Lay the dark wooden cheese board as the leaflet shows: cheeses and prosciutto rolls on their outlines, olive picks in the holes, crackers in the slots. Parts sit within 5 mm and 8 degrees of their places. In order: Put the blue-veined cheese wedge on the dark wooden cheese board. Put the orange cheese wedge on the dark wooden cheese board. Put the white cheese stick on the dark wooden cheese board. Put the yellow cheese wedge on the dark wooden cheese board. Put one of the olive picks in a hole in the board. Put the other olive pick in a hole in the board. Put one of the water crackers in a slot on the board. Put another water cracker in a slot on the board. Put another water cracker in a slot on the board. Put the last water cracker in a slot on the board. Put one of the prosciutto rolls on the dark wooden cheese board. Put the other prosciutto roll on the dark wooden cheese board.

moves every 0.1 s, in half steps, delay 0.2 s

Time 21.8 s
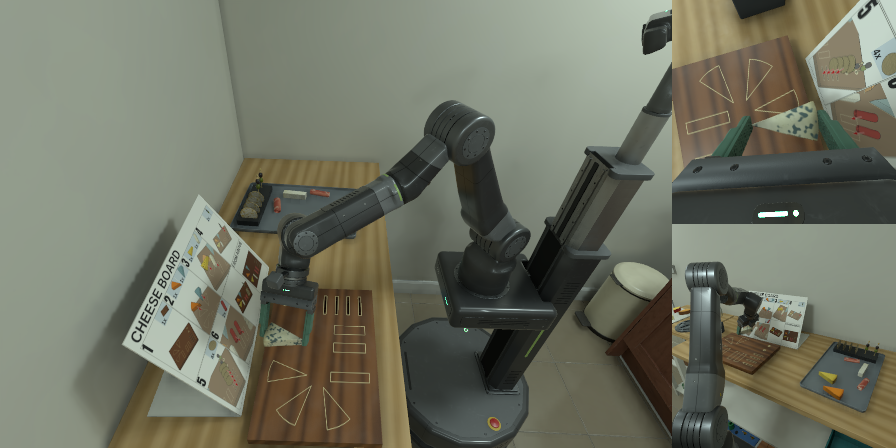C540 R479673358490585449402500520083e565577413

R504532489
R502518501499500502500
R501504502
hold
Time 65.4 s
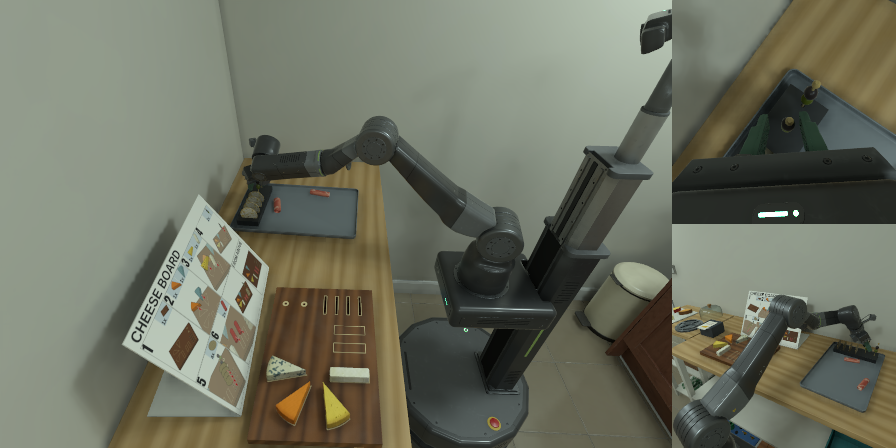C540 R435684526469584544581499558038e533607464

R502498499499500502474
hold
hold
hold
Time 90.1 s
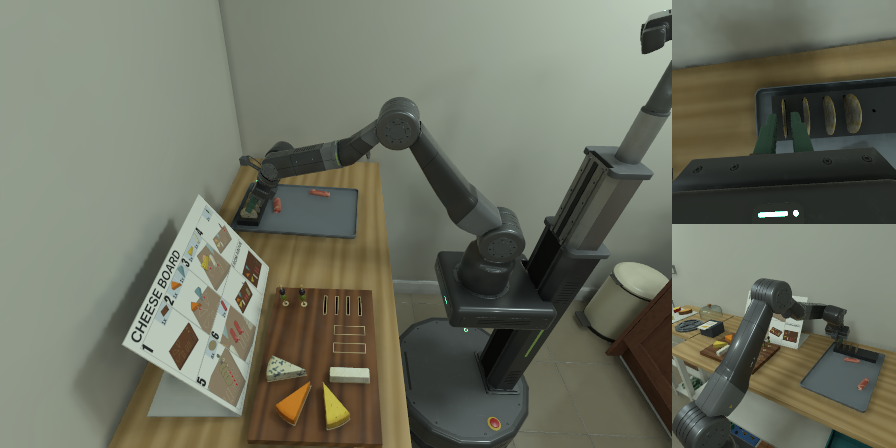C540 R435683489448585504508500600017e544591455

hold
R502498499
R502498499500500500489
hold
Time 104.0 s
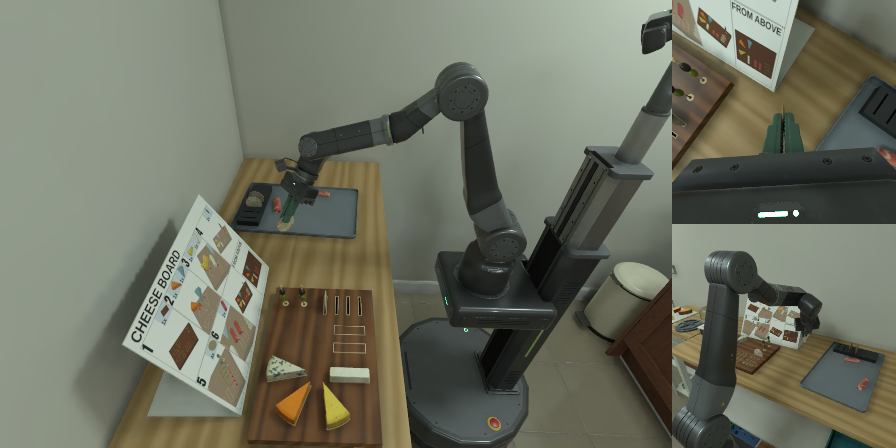C540 R474665446461586466433499574003e576566444

R588506397498450499500
R587506399501452498500
R587506399501452498500
R586508403499452498500
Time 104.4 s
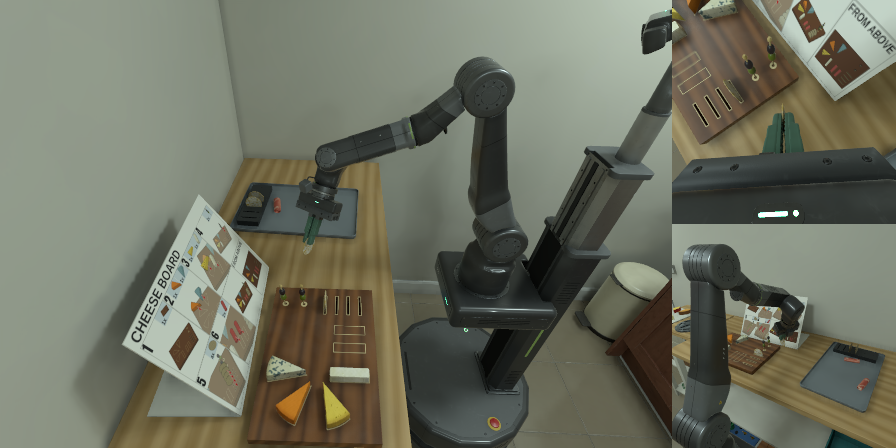C540 R491666426474586455413499549003e583564440

R579512413498456499500
R567516424500462500500
R547530448501474498500
R528542469499486498500
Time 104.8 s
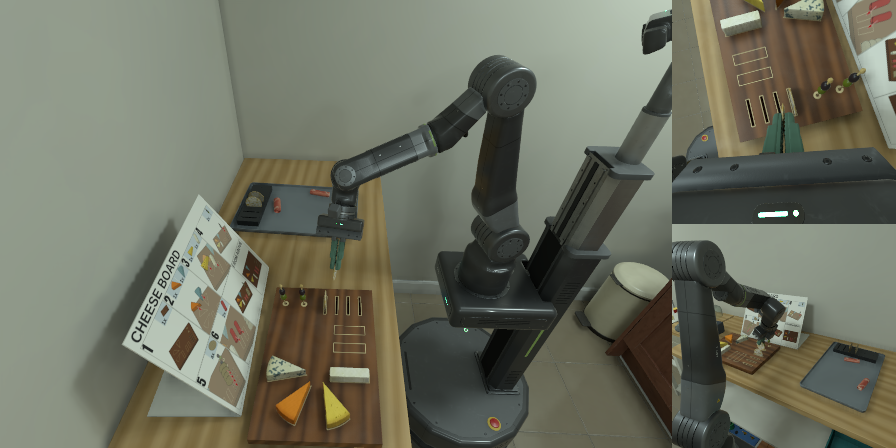C540 R508668406491586449401499517003e589562435

R512544487498492499500
R505538497
R504522501500500500500
R502506501
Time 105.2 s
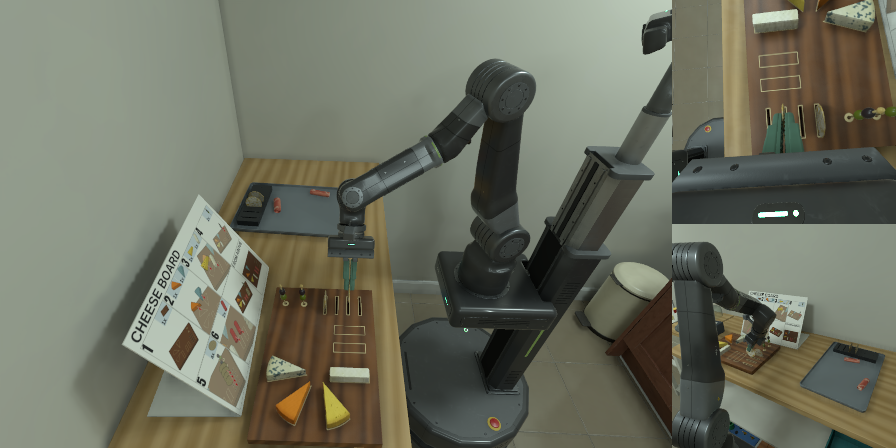C540 R515677398498586449400500503003e585563431

hold
hold
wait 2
R501500502
hold
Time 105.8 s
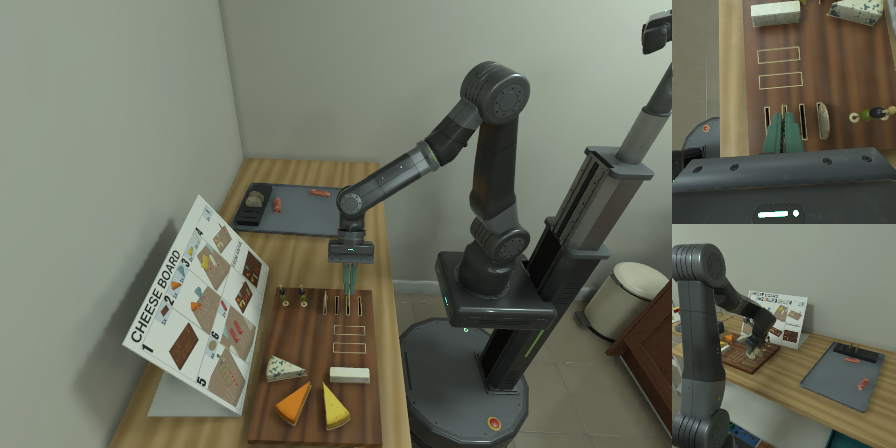C540 R516679398498586449400500503003e584564431

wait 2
R501502498
R501504496
R501506496
R502508499
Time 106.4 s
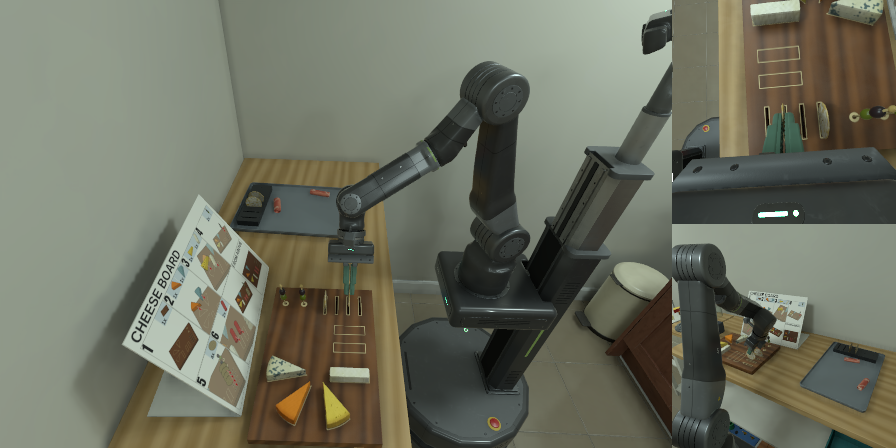C540 R515679397498586449400500503003e584564431

R502508501
R502508501
R502510501
R502510501
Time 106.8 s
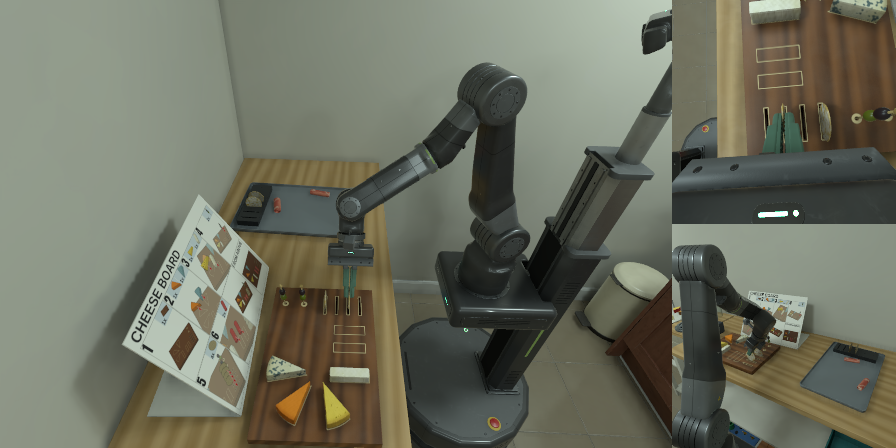C540 R515681397499586449400500503003e582564431

hold
hold
R502500501
hold
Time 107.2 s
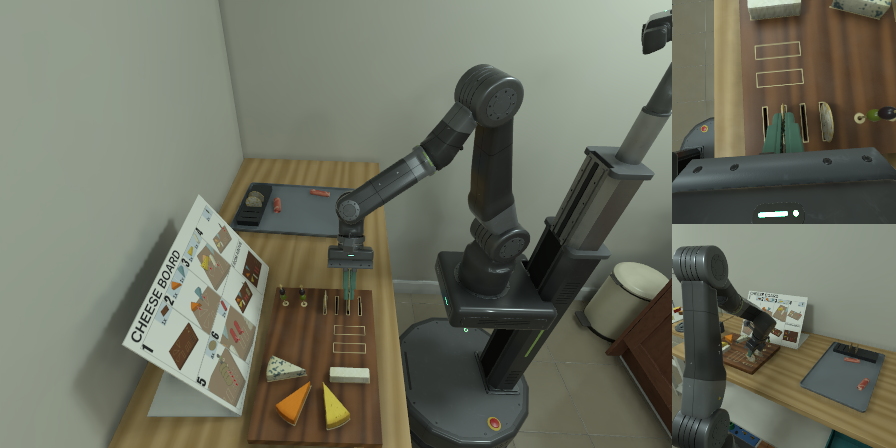C540 R515683397498586449400500503003e581565430

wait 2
R502506501
R502512501
R502512501
R502508501500500500514
hold
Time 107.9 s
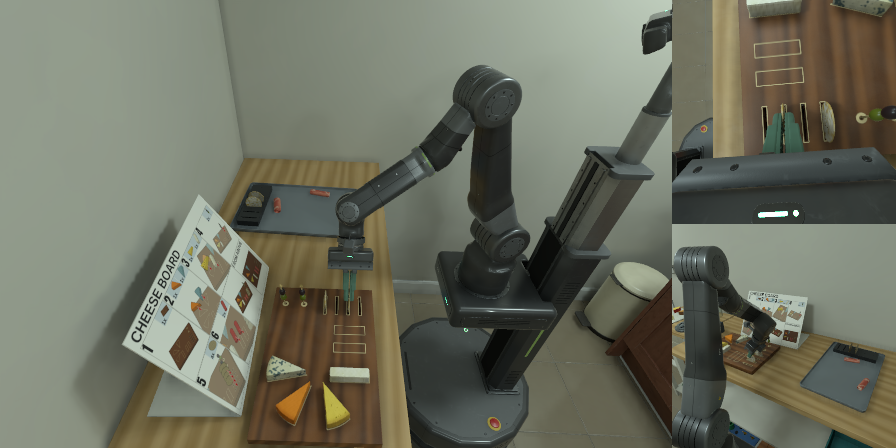C540 R516685397498586449400500503003e580565430

hold
hold
hold
hold
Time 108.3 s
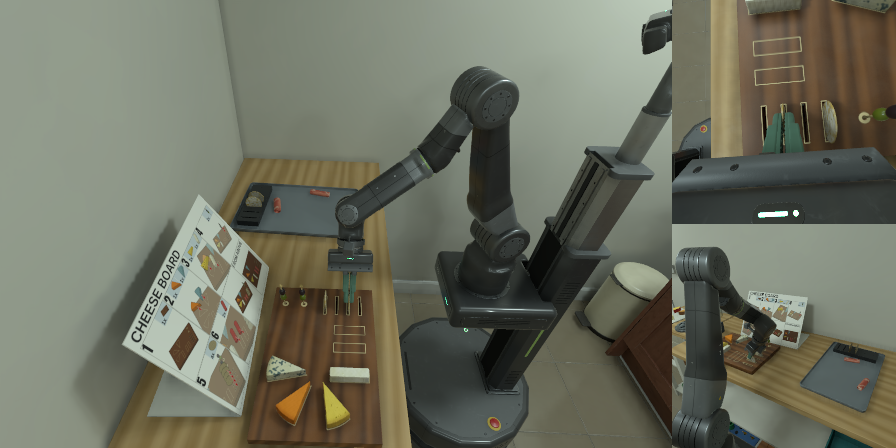C540 R516686397499586449400500503009e579566430

hold
hold
R500480513
R501460525
R496446541500504500500
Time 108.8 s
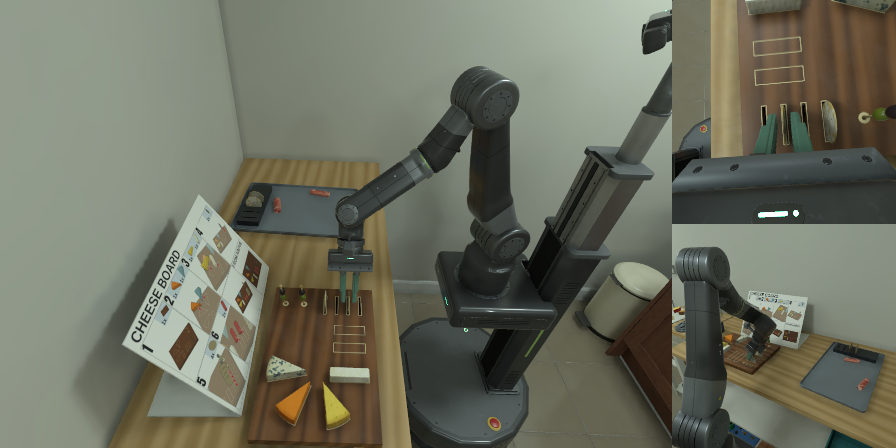C540 R516685397499586449400500503017e580565430

R487442555500512500500
R467452574500524500500
R446468588500536500500
R433480597500544500500
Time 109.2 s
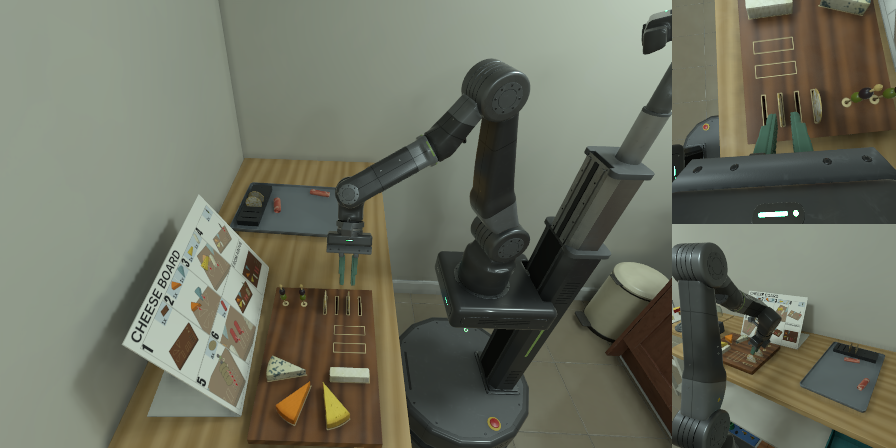C540 R514675405496586449400500507017e586563434

R427486601500548500500
R427488603500550500500
R426488605502550501500
R426486605502550501500
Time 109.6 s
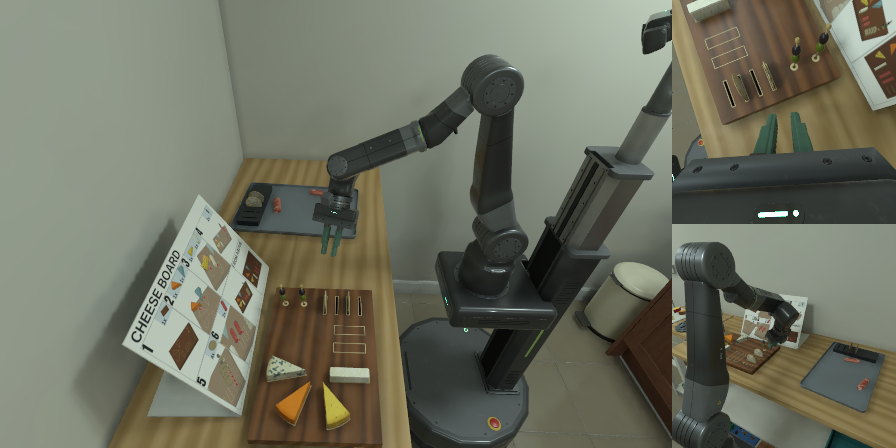C540 R498670429479586453409501542017e583563442

R426488605502550501500
R426490605499550502500
R428492606499550502500
R428494606502552501500
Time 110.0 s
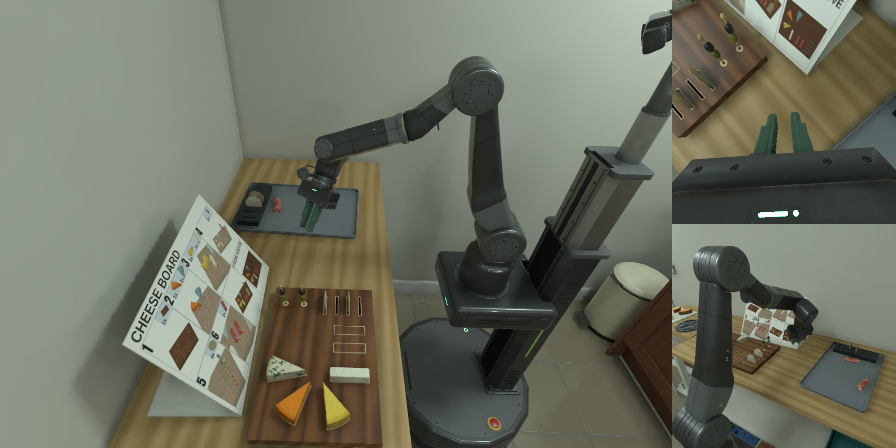C540 R482667452463586465431500572017e577566448

R428494606502552501500
R428494606502550501500
R430496606502550501500
R431496602501550502500
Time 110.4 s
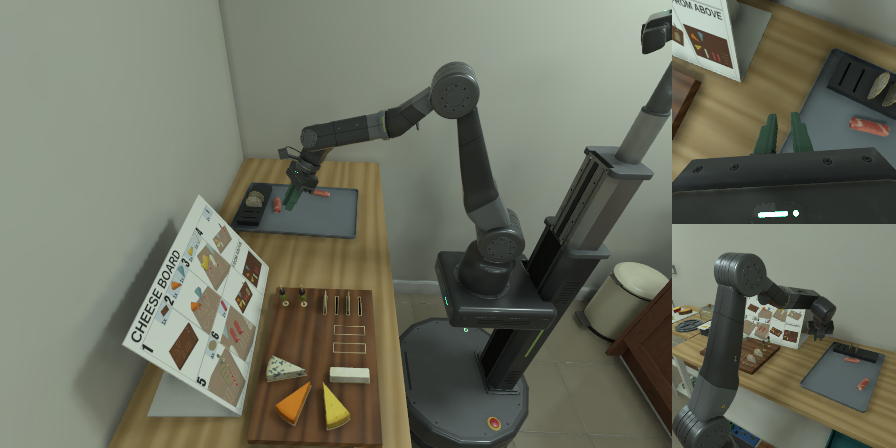C540 R468666473454586479459500591017e570570453

R435498597501548502500
R442508579502538501500
R450518556502526501500
R461526532501516502500
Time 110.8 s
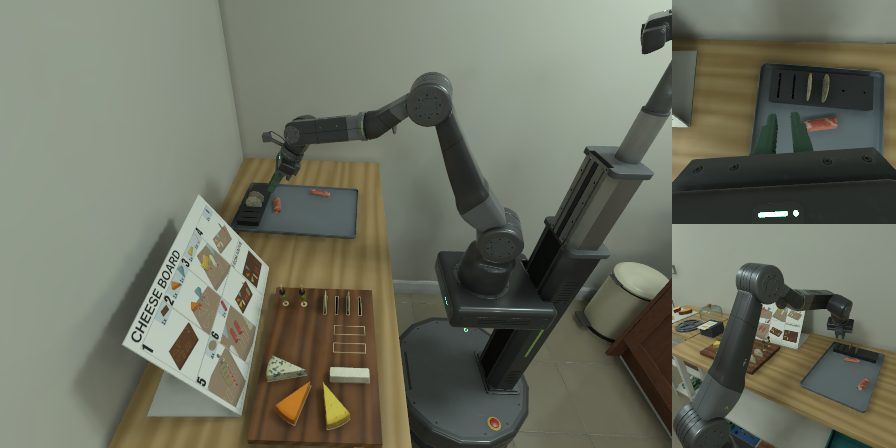C540 R451666499449586499498500600017e556581460

R475528513
R489516501
R499504498500500500500
hold
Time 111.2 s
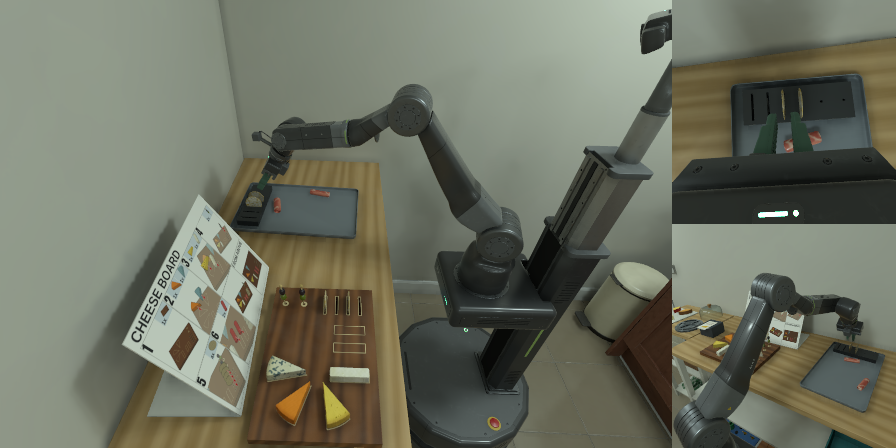C540 R444671505449586504508500600017e550586462

hold
hold
hold
R501498496
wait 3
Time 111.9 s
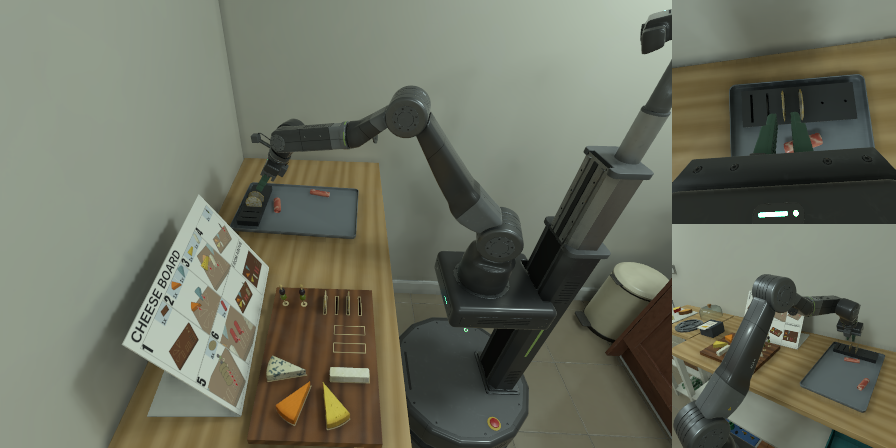C540 R443672505449586504508500600017e550586462

R494510498
R486524498
R482534499
R481536500
R481534500
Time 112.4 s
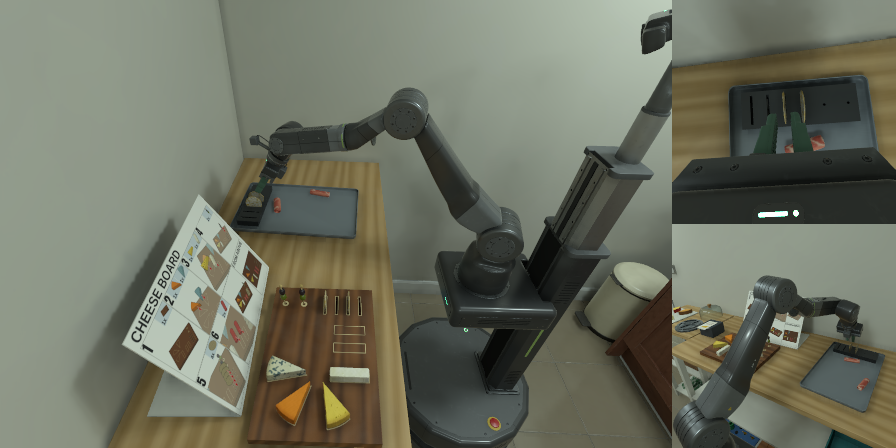C540 R441675505449586504508500600017e547590463

R481532500
R484526499
R488522498
R494512498
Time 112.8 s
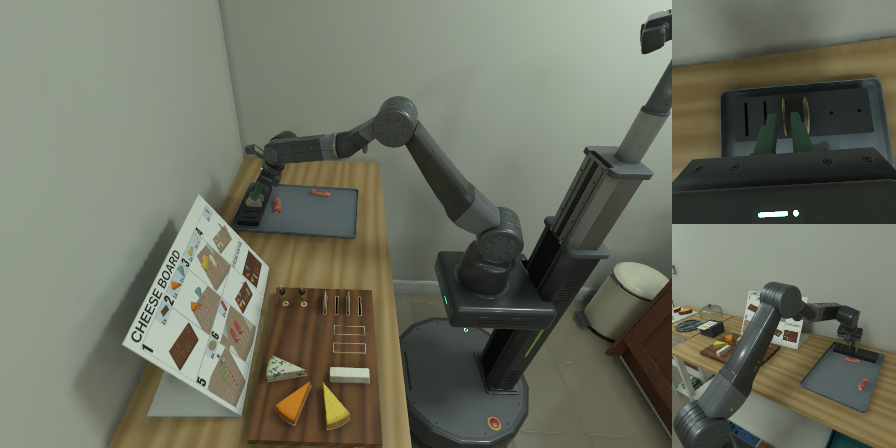C540 R436683505449586504508500600017e542595464

hold
hold
R502496499500500500489
hold
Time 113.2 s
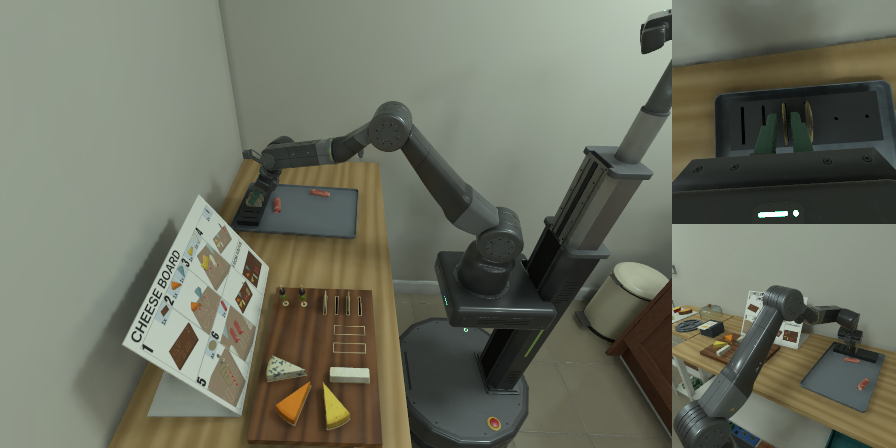C540 R435686505449586504508500600017e541597464

hold
hold
hold
hold
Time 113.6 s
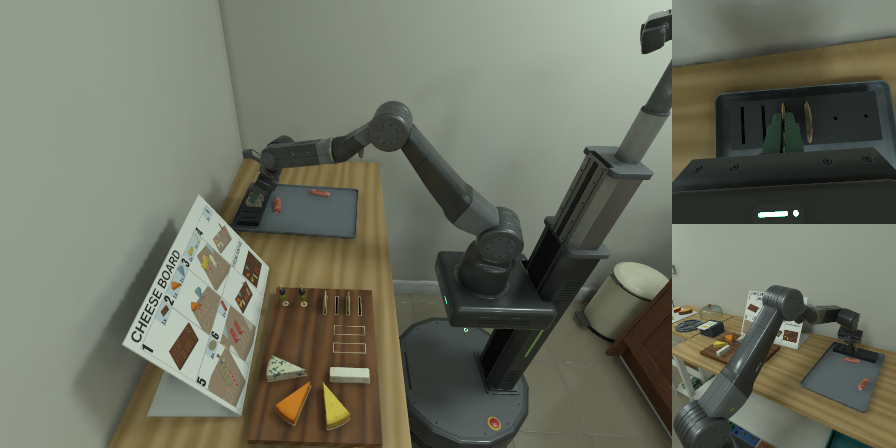C540 R435685505449586504508500600003e541597464

R502476499
R502452499
R502440499
R504442495
R508442488500496500500
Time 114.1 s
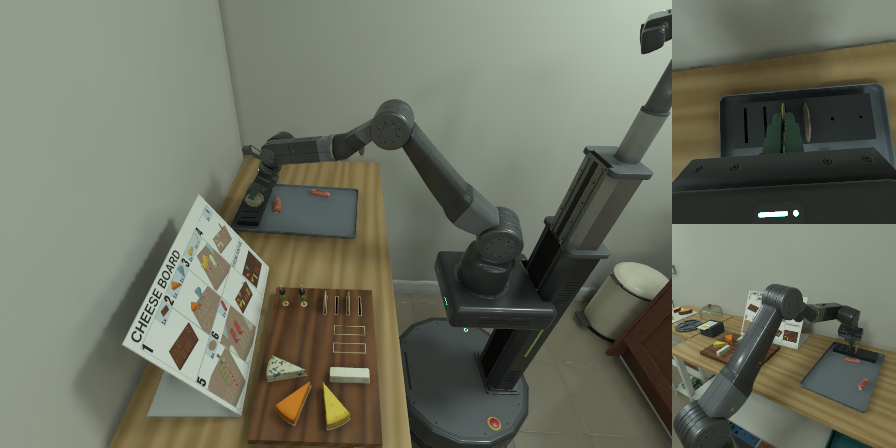C540 R435679505449586504508500600003e543594463

R518448476500490500500
R537462455500480500500
R554476433500472500500
R564486419500466500500
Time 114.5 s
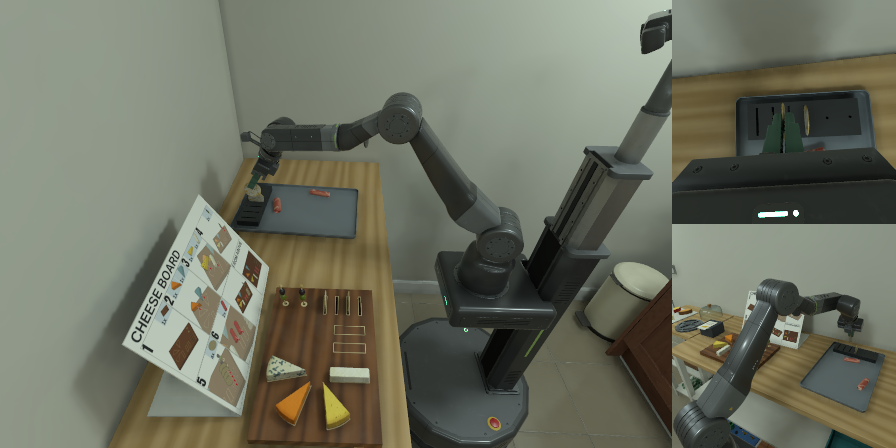C540 R438668501449586501503500600003e549587461

R569492412500464500500
R569494410500462500500
R571494411500462500500
R571496411501462498500
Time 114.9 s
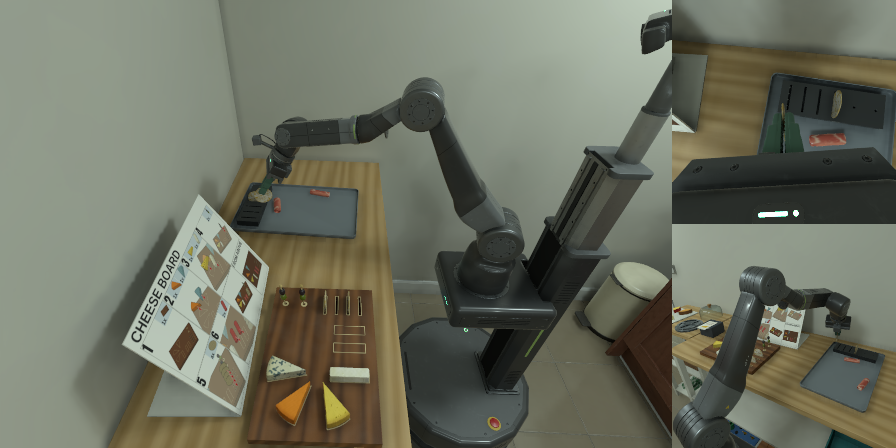C540 R452665484450586489477500597003e561576455

R571496411499462498500
R573498412499462498500
R573498412500462500500
R573500412500462500500
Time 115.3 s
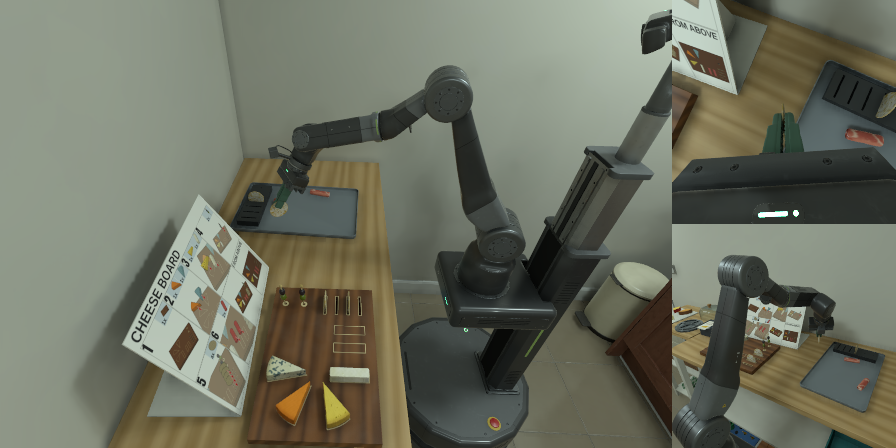C540 R467664464455586475451500587003e572569449

R572500413499462498500
R572500413499462498500
R574502414500460500500
R574504414500460500500
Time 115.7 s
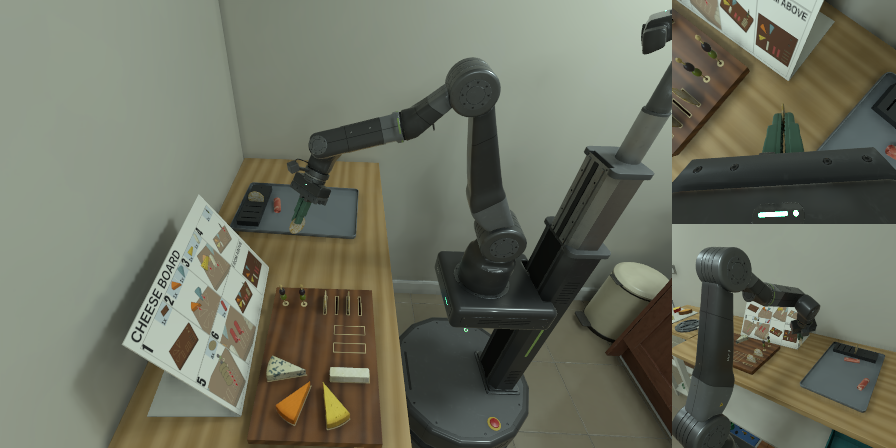C540 R482664445464586464428500570003e581564444

R574504414498462499500
R574504414498462499500
R574504416500462500500
R574506416501462498500
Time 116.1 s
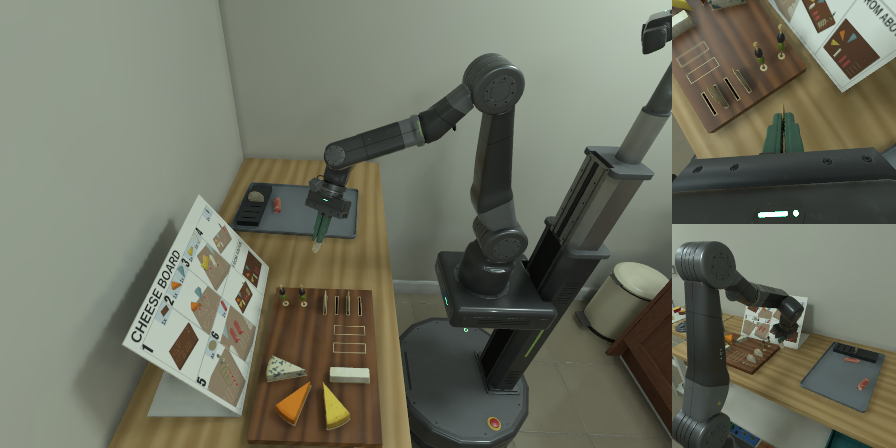C540 R497665429475586456413499549003e587562441

R574506416501462498500
R570510421500464500500
R563514429498468499500
R547528449498476499500
